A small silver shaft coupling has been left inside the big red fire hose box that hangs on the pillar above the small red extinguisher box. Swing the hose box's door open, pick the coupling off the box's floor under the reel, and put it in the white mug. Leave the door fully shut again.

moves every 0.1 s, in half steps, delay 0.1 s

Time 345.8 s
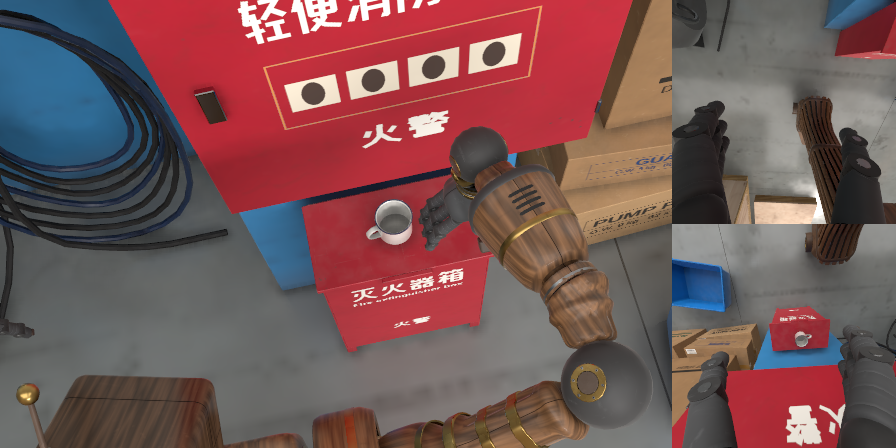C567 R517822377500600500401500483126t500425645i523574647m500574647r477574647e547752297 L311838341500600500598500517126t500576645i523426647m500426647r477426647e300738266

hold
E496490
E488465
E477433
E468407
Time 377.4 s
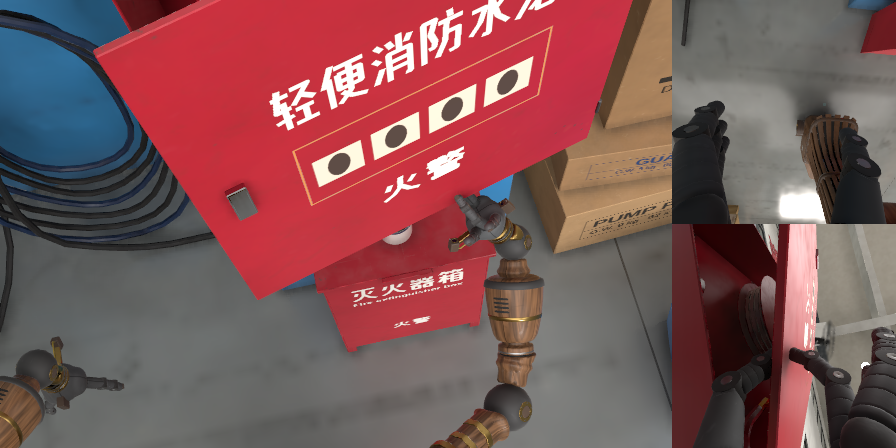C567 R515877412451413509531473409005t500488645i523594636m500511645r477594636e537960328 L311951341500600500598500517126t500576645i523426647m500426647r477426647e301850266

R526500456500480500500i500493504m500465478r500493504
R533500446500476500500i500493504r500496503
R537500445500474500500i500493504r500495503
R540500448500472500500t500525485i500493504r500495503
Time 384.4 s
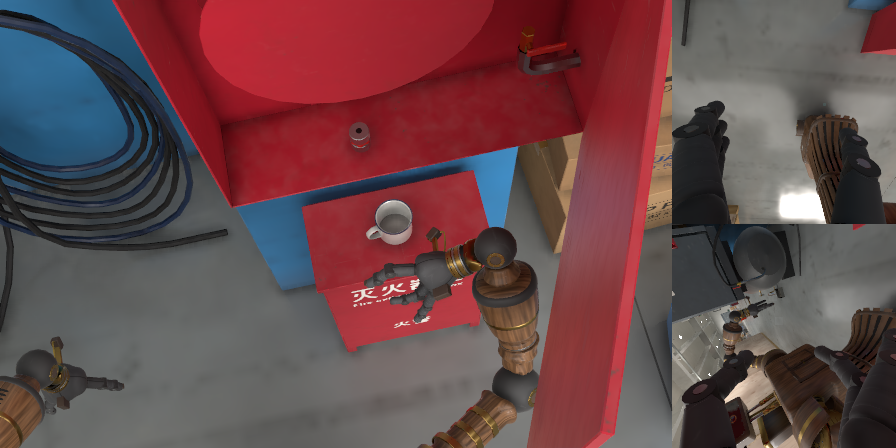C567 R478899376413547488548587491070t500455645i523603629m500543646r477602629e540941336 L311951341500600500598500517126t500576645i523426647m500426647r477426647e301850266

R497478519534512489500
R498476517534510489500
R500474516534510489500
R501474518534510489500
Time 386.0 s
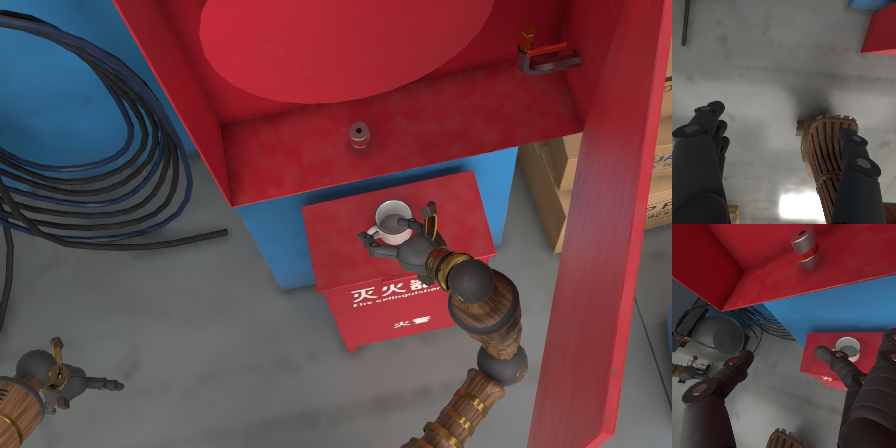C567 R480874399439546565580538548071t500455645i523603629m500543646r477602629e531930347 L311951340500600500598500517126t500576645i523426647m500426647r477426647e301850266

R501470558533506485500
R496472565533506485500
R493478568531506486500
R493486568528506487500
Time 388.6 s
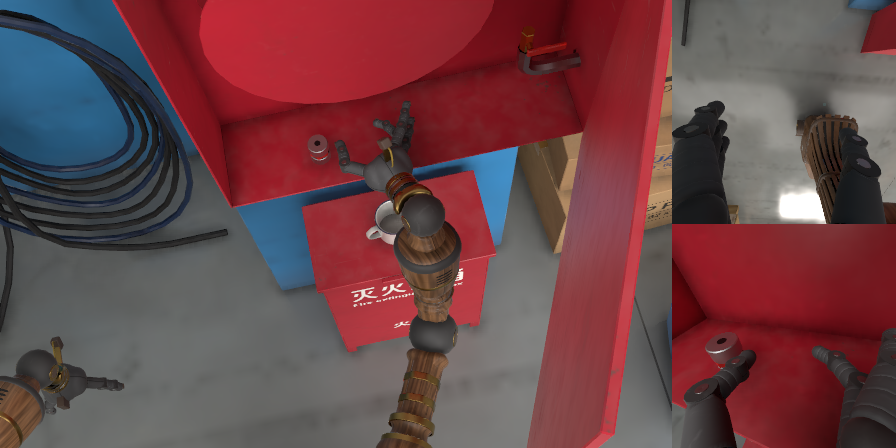C567 R470869443452526584587500550065t500458645i523602629m500541647r477603629e500934362 L311951341500600500598500517126t500576645i523426647m500426647r477426647e301851266

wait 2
R490496476t500497500m500503500
R479492452
R475490443t500497500
R473490443
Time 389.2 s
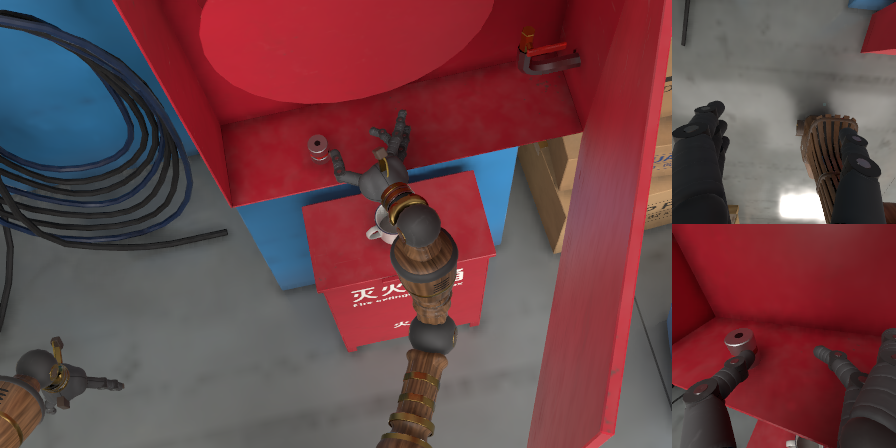C567 R466868435452526584587500549069t500456645i523602629m500543647r477603629e499935362 L311951340500600500598500517126t500576645i523426647m500426647r477426647e301850266

R470492448
R466494457m500501500
R464498482
R463502508
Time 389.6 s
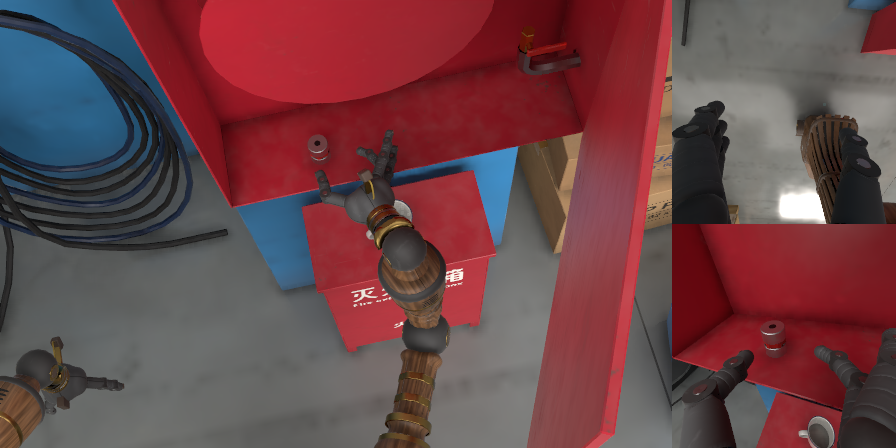C567 R459867426452526584587500549071t500455645i523602629m500544647r477603629e494936363 L311951340500600500598500517126t500576645i523426647m500426647r477426647e301850266

R467504525
R475506531
R481506532
R483504529
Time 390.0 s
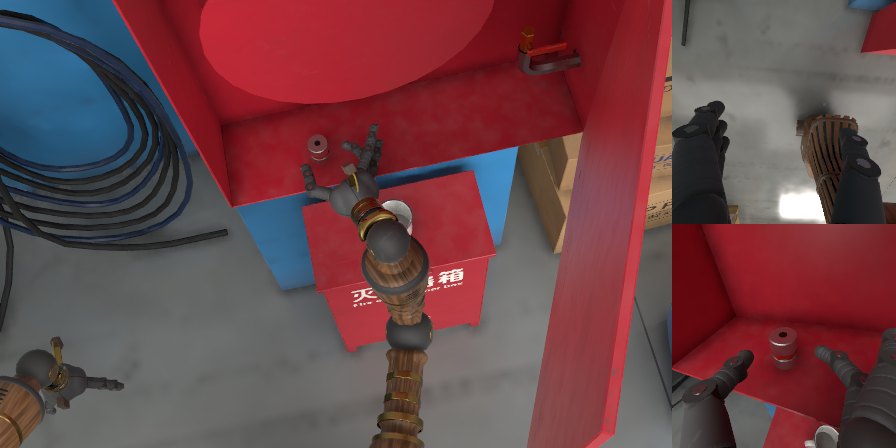C567 R453868433452526584587500550071t500455645i523602629m500544647r477603629e487937364 L311951341500600500598500517126t500576645i523426647m500426647r477426647e301850266

R483504529
R484504527
R491502515
R497500505
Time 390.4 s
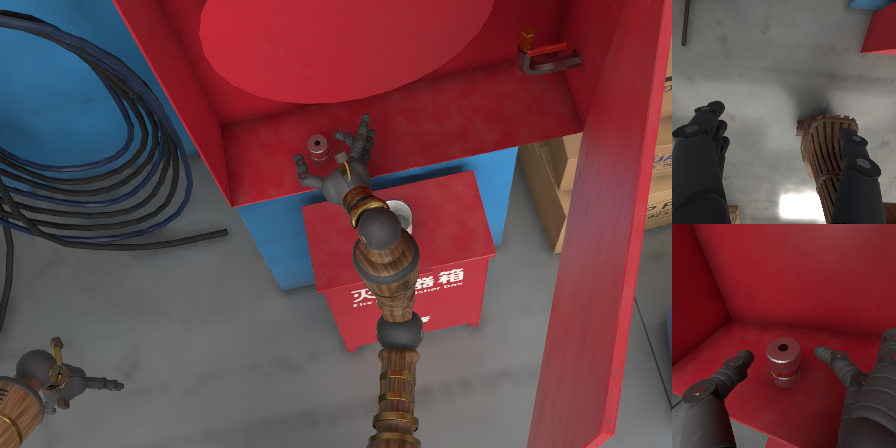C567 R450869438452526584587500550071t500455645i523602629m500544647r477603629e483936365 L311951341500600500598500517126t500576645i523426647m500426647r477426647e301851266

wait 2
Rt500504500m500496500
Rt500505500m500495500
hold
Rt500505500m500495500
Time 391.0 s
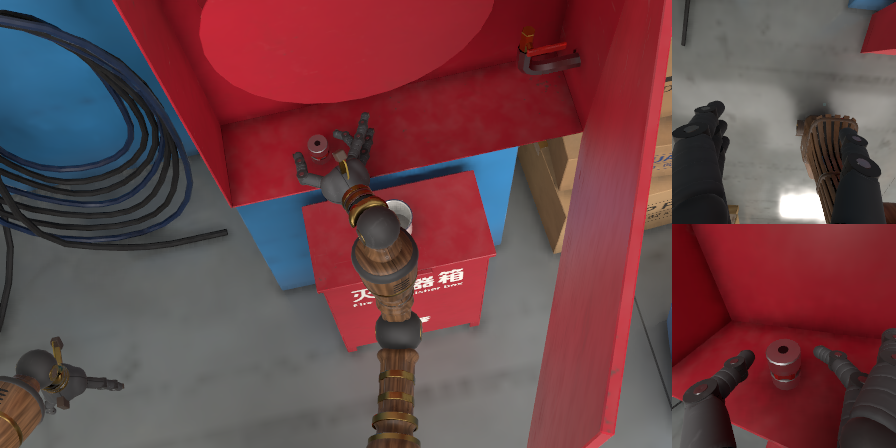C567 R450869438452526584587500550065t500458645i523602629m500540647r477603629e482936364 L311951341500600500598500517126t500576645i523426647m500426647r477426647e301851266

Rt500505500m500495500
Rt500505500m500495500
Rt500505500m500495500
Rt500505500m500495500
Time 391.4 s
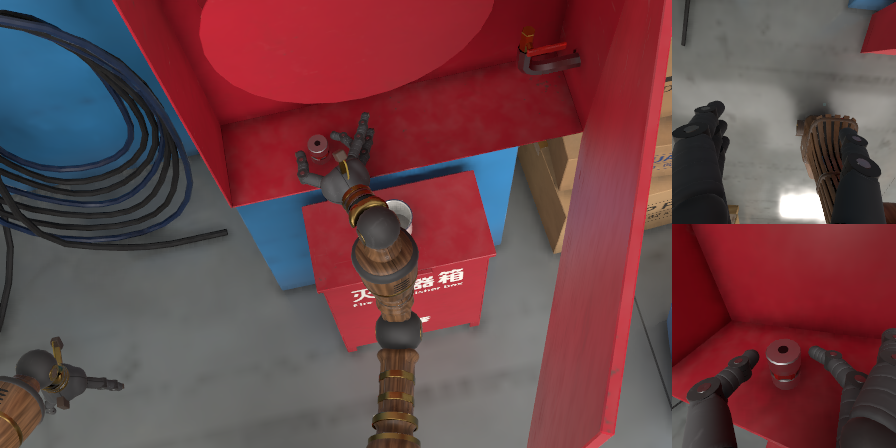C567 R450869438452526584587500550055t500463645i523602629m500535647r477603629e482936364 L311951341500600500598500517126t500576645i523426647m500426647r477426647e301851266

Rt500505500m500495500
Rt500505500m500495500
Rt500505500m500495500
Rt500505500m500494500
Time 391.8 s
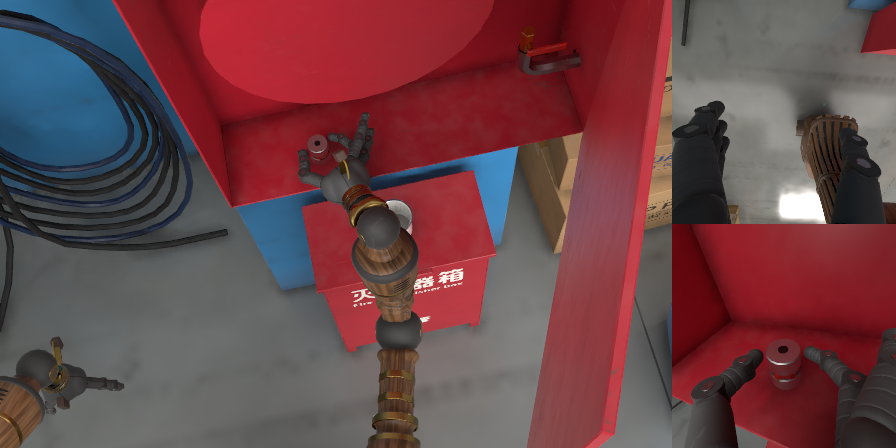C567 R450869438452526584587500550044t500468645i523602629m500530647r477603629e482936364 L311951341500600500598500517126t500576645i523426647m500426647r477426647e301851266

Rt500505500m500494500
Rt500506500m500494500
Rt500506500m500499500
Rt500505499i500499501m500492498r500499501
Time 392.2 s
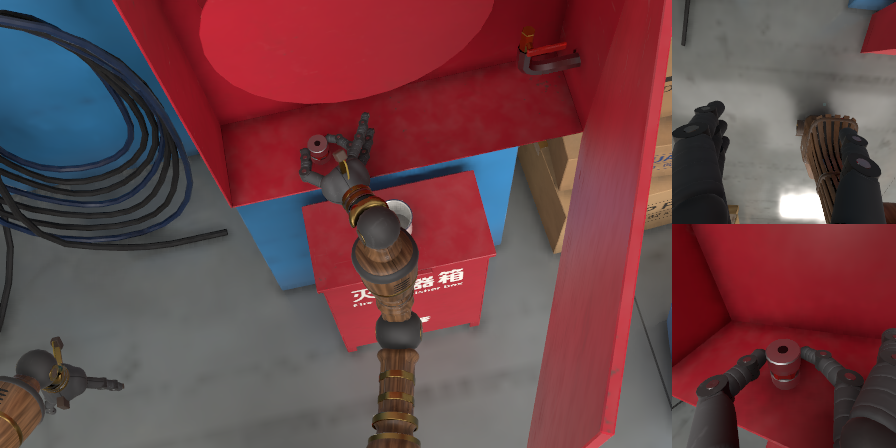C567 R450869438452526584587500550036t500473646i523602629m500526647r477603629e482936364 L311951340500600500598500517126t500576645i523426647m500426647r477426647e301851266

Rt500509497i500495505m500484495r500494505
Rt500512496i500494505m500477492
Rt500512496i500494505r500494505
Rt500514496i500494505r500494505
Ri500494505r500494505
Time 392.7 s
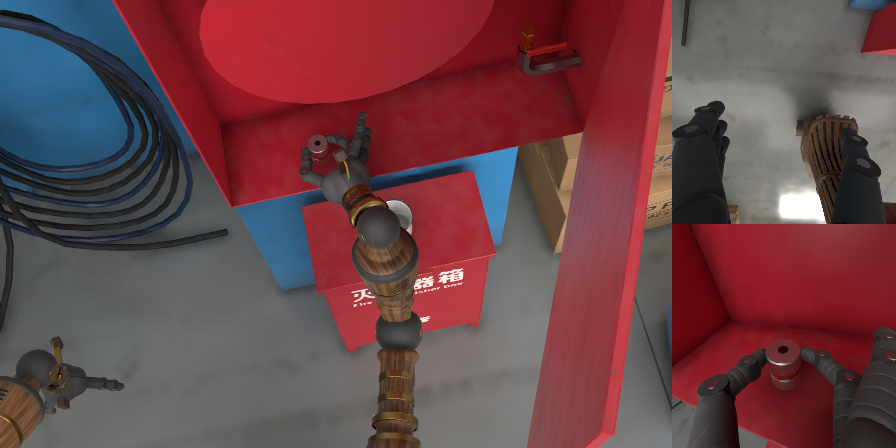C567 R450869438452526584587500550033t500473645i523597634m500524647r477597634e482936364 L311951341500600500598500517126t500576645i523426647m500426647r477426647e301851266

Ri500493505r500493505
Rr500493504
R501496498
R504486493i500497502r500495503
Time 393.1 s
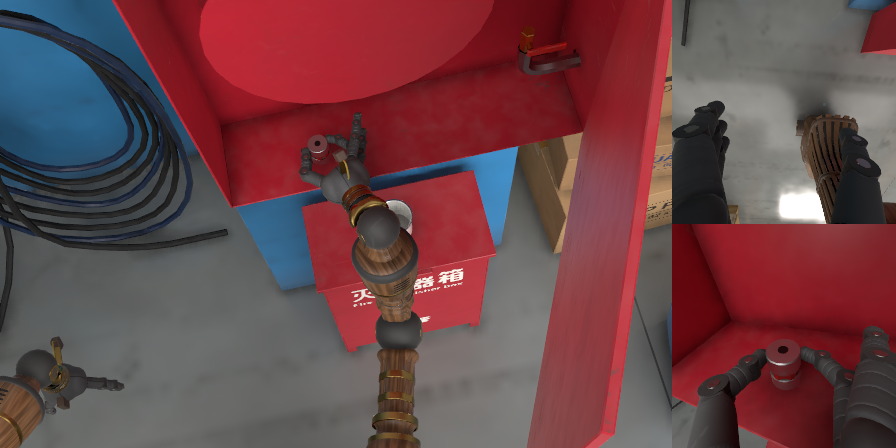C567 R450869438452526584587500550033t500473645i523589640m500524647r477588640e482936365 L311951341500600500598500517126t500576645i523426647m500426647r477426647e301851266

R509476485i500496502r500493504
R512474476502498499500
R517474471504498499500
R523474461506496498500i500496502
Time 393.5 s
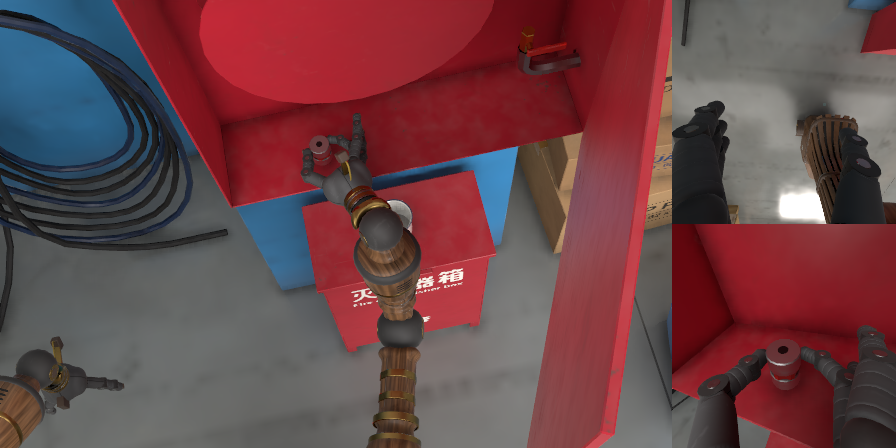C567 R452865434451525584586499550033t500473645i523585642m500524647r477582644e485933365 L311951341500600500598500517126t500576645i523426647m500426647r477426647e301850266

R532470448512494497500
R543474433519490495500i500496502r500499500
R550486423522488490500
R552514422520484482500i500497501r500498500
